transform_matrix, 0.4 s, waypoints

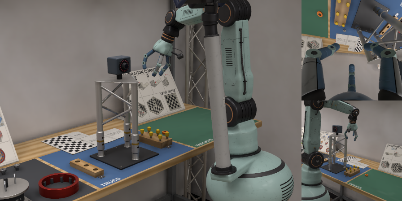R 413 -29 357, 33 22 -92, 23 93 30, 72, tips 0 -43 147, 37 21 147, -41 24 147. Base. Camera -768 1410 698, 62 -74 -25, -77 -64 -1
matrix: -0.918 0.227 0.326 0.413 0.307 0.926 0.219 -0.029 -0.252 0.301 -0.920 0.357; gripper: 0.072; thumb: 0.000 -0.043 0.147; index: 0.037 0.021 0.147; middle: -0.041 0.024 0.147
base: 0.000 0.000 0.000

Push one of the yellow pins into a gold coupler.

matrix: -0.891 0.092 0.444 0.412 0.016 0.985 -0.172 -0.131 -0.454 -0.146 -0.879 0.273; gripper: 0.070; thumb: 0.000 -0.042 0.147; middle: -0.038 0.022 0.147
